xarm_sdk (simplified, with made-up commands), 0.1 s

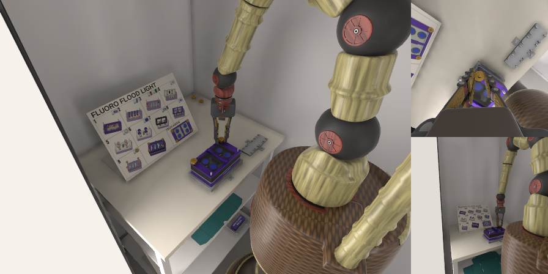R 400 -231 97, 0 1 -100, -94 -33 0, 23. Base. Camera 166 514 775, 29 -70 -66, -93 -38 0
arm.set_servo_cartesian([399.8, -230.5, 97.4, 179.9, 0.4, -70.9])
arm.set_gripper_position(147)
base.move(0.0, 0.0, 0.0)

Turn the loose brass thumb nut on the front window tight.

arm.set_servo_cartesian([399.7, -230.6, 97.7, 179.6, -0.2, -100.9])
arm.set_gripper_position(83)
